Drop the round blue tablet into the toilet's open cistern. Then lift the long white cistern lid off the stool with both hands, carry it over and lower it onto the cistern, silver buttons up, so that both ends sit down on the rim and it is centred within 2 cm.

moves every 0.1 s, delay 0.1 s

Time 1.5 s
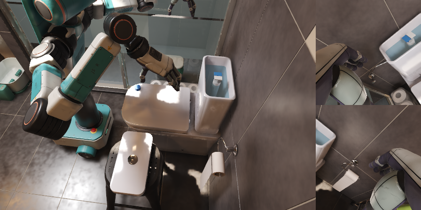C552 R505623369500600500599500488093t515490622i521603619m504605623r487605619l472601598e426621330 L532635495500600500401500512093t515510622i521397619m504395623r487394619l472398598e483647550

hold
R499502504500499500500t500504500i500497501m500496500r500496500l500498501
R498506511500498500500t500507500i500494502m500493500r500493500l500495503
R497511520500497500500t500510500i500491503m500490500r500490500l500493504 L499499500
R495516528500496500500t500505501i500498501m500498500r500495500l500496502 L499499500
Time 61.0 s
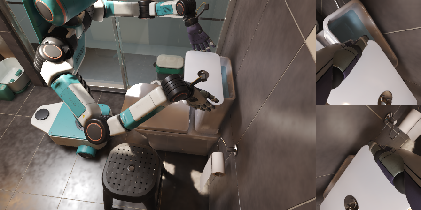C552 R551656395539525589544579458026t555604574i527640592m505650597r483641593l460621581e452668351 L559655450514527405454417469026t556396574i527360592m504351597r482359593l460380581e486655540

R524492539m501485515l501491508 L520491508
R524492539l502491509 L520491508r501503504
R525492539l502491509 L520491507l503511511
R524492539m501486514l502492508 L519491507
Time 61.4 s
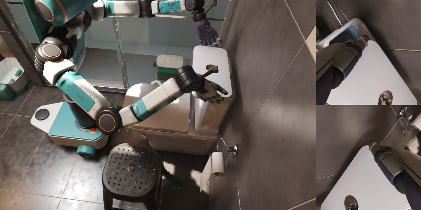C552 R562656405539525589544579459026t555604574i527640593m504650597r483641593l460619581e461665360 L570656460514527405454417470026t556396574i527360592m504351597r482359593l460380582e487653540

R521492538i498495505m501486513r500497504 L518491505r501503504
R518494535m501487513 L515494502r501503503l502510510
R514499531m501486513 L511498498
R509504526r500497504l501492508 L506503493m501504504r500503503
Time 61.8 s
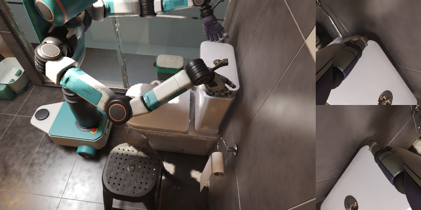C552 R572656414539525589545579459026t555604574i527639593m504649597r482641593l461619581e469662369 L579656469514527405454417470026t556396574i527360592m505351597r483358593l461380582e488650537

R505504522i499495506r500498503 L501504488r500503502
R502502519 L498502485
R500499517i499496505l502493508 L497499484l502510510
R499497517i499496504m502487513r500498502 L496496484m500505505r500503503
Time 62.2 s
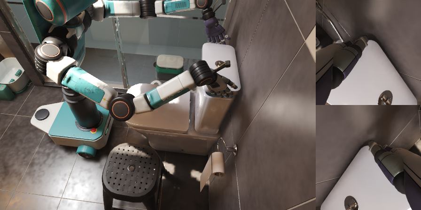C552 R575662417539525589544579459026t555604574i526639593m504649598r482641593l460619582e470663373 L582661472514527405454417470026t556396574i527360592m505351597r483359593l460380582e488652536

Rl502492508 Lr500501501
Ri499496504r501498502l502493508 Lm501505506
Rm502487513r501498502 Lm501505506
Lr500500501l502510510
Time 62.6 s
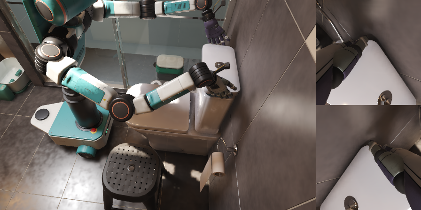C552 R575664417539525589544580459026t555604574i526639593m504650597r482642593l460620581e469664373 L583663472514527405454417470026t556396574i527360592m504351597r482360593l460380581e488653536

L496492483m501504505
R499492516505497497500m502487513r501497503l502493508 L496494484493502498500
R499495517504498496500 L497498485r501503503l503510510
R499498518504498495500 L497501486493503497500e498507499
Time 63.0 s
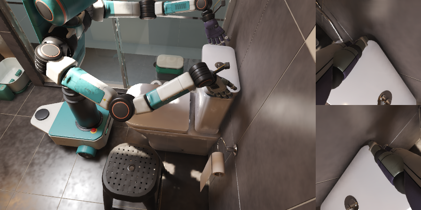C552 R575664417539525589545579459026t555604574i527640592m504650597r482641593l460621580e469664373 L583663472515526405453417470026t556396574i527360592m504350597r482358592l460380581e488653536

R499500518505498495500r501497503l502492509 L497502485492503496500i499508509m501504504
R499502517505498496500r501496504 L496502485r500502502
R499503516 L496503484m500504505r500501502
R499503516i500496505r501496504 L496502484
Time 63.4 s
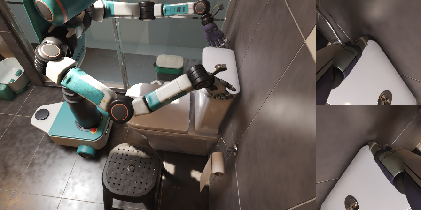C552 R575668417541525588547577457026t555604574i526640592m504650597r482641593l460621580e468667373 L583668473515524404450418472027t556396574i527359592m505350597r483359593l461380581e487656538

R499502516m502486513 L496503484i499508509l502510510
R499501516r501497503 L496501484m500503504
R499499516e500503504 L496500484m500504505r500503503
R500500516r500498503l502492508 L496501483m500503504
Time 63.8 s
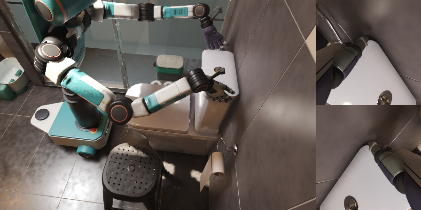C552 R575672417541525588547576456026t555604574i527640593m505649597r483640594l461620581e467670373 L583672473515524404449418472026t556396574i527360593m505350597r483359593l461380582e486658538

Ri498497504l501492508 L496501483i498508508
R500499516i498497503m500487512l500493507 Li497508508m499503503r499502503
Rm500487512 Lr499501502l500509508
Ri497495506r499499501l500494506 Lm498503503l499508508
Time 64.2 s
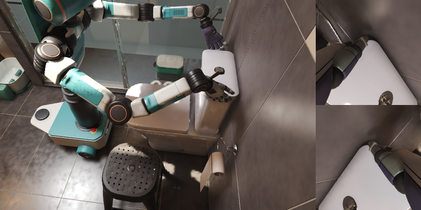C552 R575672417541525588548576456025t555604574i528639593m506648598r484640594l462619583e467669372 L583672473515524404449419471026t556396574i528361593m506350597r483359594l462381582e486658538

Rm499487512l499494506 Li496507508r499503503l499508508
R500499515506497499500i497495505r498500501l499494505 L496500485494503502500i496507507m498502501r499504505l499509508
R500500513505497499500i497495505 L497501487495503501500m498503502r499503503l499507507
R499501510503497500500m499488511r498501499l499495504 L497503490497502501500i495507507m498503502r499501501
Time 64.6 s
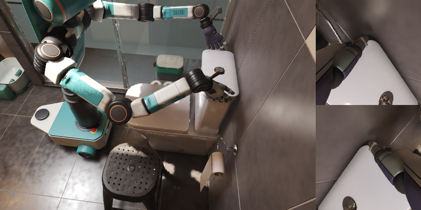C552 R575673417541526587548575455025t555604574i527639594m506648599r483640594l461619583e467669372 L583672473515525404449419471025t556396574i528361593m505351598r482359594l461381583e486658537

R499503507500497500500i497496504m499488511l499497504 L498505493499502501500m499501501r500503503l499505505
R498505502498497501500i497499500m498489510r500502498l499498503 L498507498502502501500m500499500r500503503
R498507497496498502500i497500499m498491508 L499508504504501500500m501497498r500498497l500504504
R498504492493498502500i499501498m498494506l500502497 L500505509507501500500m501497498l500499499
